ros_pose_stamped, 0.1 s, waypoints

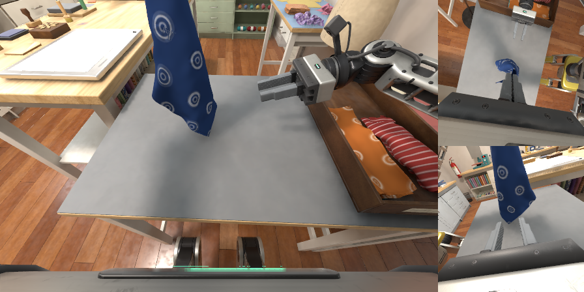R 436 -105 141, 2 95 -31, 100 -3 0, 34. L 462 106 393, -1 -42 -91, -100 3 0, 2. Base. Head 0 53. Camera 114 0 351, 61 0 -80, 0 -100 0
right_pose: {position: {x: 0.4360, y: -0.1048, z: 0.1412}, orientation: {x: -0.580, y: -0.563, z: -0.421, w: 0.412}}
right_gripper: {position: 0.0338}
left_pose: {position: {x: 0.4621, y: 0.1063, z: 0.3928}, orientation: {x: 0.681, y: -0.700, z: 0.150, w: 0.153}}
left_gripper: {position: 0.0017}
base: {forward: 0.0000, left: 0.0000, turn_left: 0.000}
head: {pan: 0.001, tilt: 0.920}

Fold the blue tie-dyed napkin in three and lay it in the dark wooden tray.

right_pose: {position: {x: 0.4360, y: -0.1044, z: 0.1417}, orientation: {x: -0.580, y: -0.563, z: -0.421, w: 0.412}}
left_pose: {position: {x: 0.4619, y: 0.1058, z: 0.3930}, orientation: {x: 0.678, y: -0.704, z: 0.147, w: 0.152}}
left_gripper: {position: 0.0000}
base: {forward: 0.0000, left: 0.0000, turn_left: 0.001}
head: {pan: -0.006, tilt: 0.914}
